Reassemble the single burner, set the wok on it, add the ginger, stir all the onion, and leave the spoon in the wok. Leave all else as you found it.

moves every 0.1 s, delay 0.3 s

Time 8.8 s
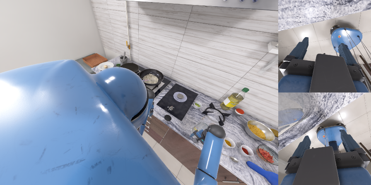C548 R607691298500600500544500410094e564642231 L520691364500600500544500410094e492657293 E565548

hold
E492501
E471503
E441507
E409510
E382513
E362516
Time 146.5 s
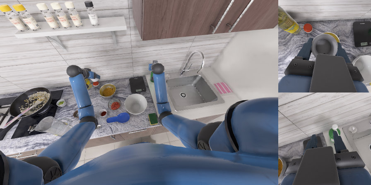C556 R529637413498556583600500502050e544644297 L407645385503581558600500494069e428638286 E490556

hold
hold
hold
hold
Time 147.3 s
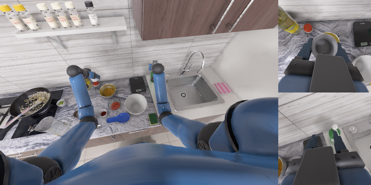C556 R529637413498556583600500502050e544644297 L407645385503581558600500494069e428638285 E490556

hold
hold
hold
hold
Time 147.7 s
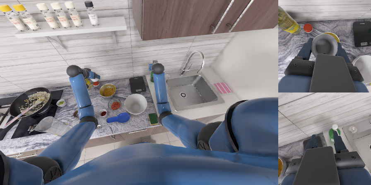C556 R529637413498556583600500502050e544644297 L407645385503581558600500494069e428638286 E490556

hold
hold
hold
hold
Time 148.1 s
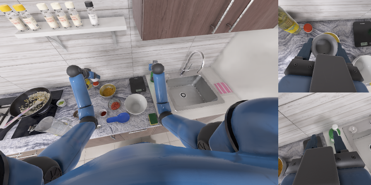C556 R529637413498556583600500502050e544644297 L407645385503581558600500494069e428638285 E490556

hold
hold
hold
hold
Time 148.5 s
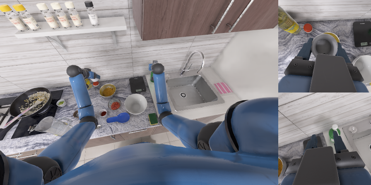C556 R529637413498556583600500502050e544644297 L407645385503581558600500494069e428638285 E490556

hold
hold
hold
L508503502
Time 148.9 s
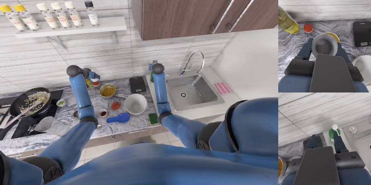C556 R529637413498556583600500502050e544644297 L407645385503581558600500494069e428638285 E490556

L517509504500501500500
L528515507
L537519511500502500500
L543522512
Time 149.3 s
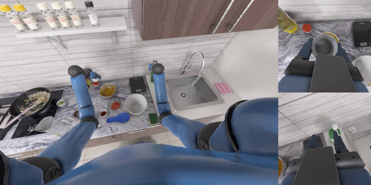C556 R529637413498556583600500502050e544644297 L411647386504581558600500494069e430638285 E490556

L545524512501502500500
L546524512501502500500
L545523513500502500500
L544524512500502500500
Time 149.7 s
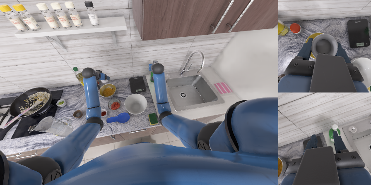C556 R529637413499556583600500502050e544644297 L428657391505581558600500491069e438640284 E490556

L543525512501502500500
L539527511501502499500
L534529509500502499500
L526533507
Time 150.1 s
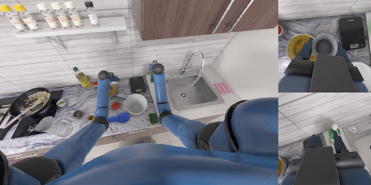C556 R529637413499556583600500502050e544644297 L450670398507581558599501488069e446640285 E490556

L518536505
L509537502
L503536500
L500536500
